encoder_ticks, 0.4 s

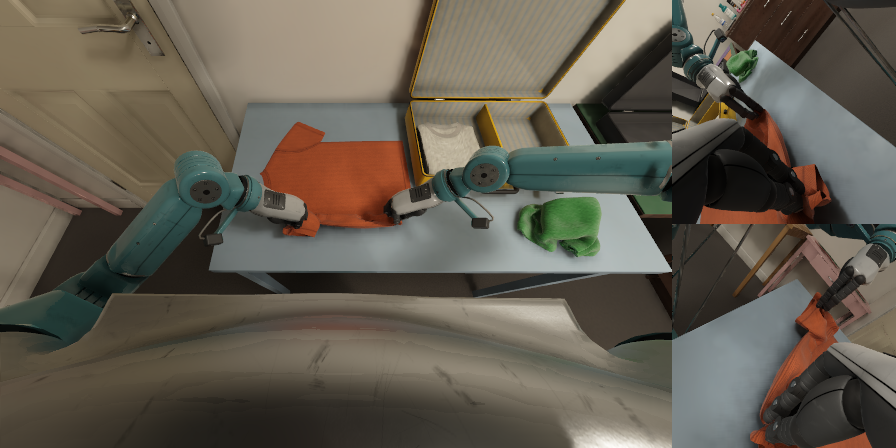R joints 88 54 -117 113 97 -28 -48, 376 -154 39, 7 2 -100, -4 100 1, 0, tips 12 40 125, 22 50 126, 3 53 127. L joints 20 34 -33 128 56 -80 -38, 347 103 74, 15 1 -99, -5 100 0, 0, tips 15 -44 125, 23 -53 126, 7 -45 124. Torso joints 302. Base. Head 1 66. Camera 130 1 553, 41 0 -91, 1 -100 0
3049,2663,721,3338,3152,1727,1500,0,12,40,125,22,50,126,3,53,127,2276,2437,1677,3509,2680,1138,1616,0,15,-44,125,23,-53,126,7,-45,124,302,0,0,2048,2055,2798

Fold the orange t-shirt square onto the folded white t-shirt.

3013,2699,686,3403,2894,1811,1656,0,16,58,119,20,40,122,5,45,123,2155,2468,1647,3559,2576,1228,1600,0,20,-80,108,18,-29,115,5,-38,120,302,0,0,2048,2055,2798
